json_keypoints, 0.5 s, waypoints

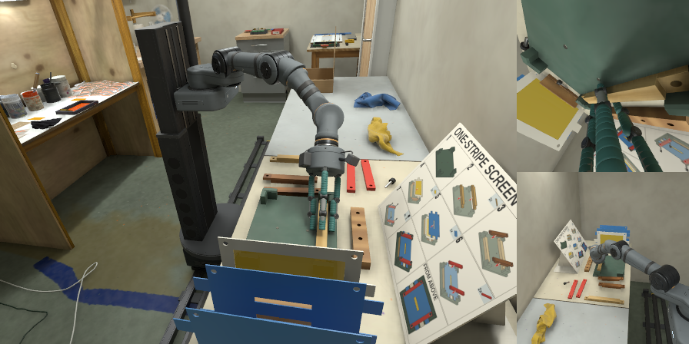R 577 -611 38, 1 -71 -71, 0 71 -71, 40. Base. Camera 583 -1224 572, -22 83 -52, 97 21 -7
{"arm": {"points": [576.7, -526.0, 123.2, 577.5, -632.2, 59.7, 577.5, -589.6, 17.0]}, "base": [0.0, 0.0, 0.000]}

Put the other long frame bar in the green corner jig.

{"arm": {"points": [572.3, -506.5, 169.3, 579.1, -611.8, 103.7, 573.3, -565.2, 59.7]}, "base": [0.0, 0.3, 0.000]}
